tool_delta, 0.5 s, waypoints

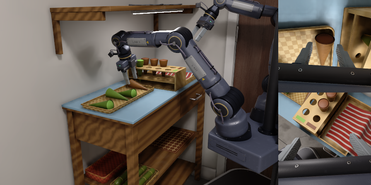R 294 161 1456, -58 81 -7, -11 0 99, 110. L -49 358 1355, 20 96 19, 59 -27 76, 53. Base. Camera 412, -1 30 95, 100 2 0

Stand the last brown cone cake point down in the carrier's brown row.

R500500500 L499490522507503486500 B500500500
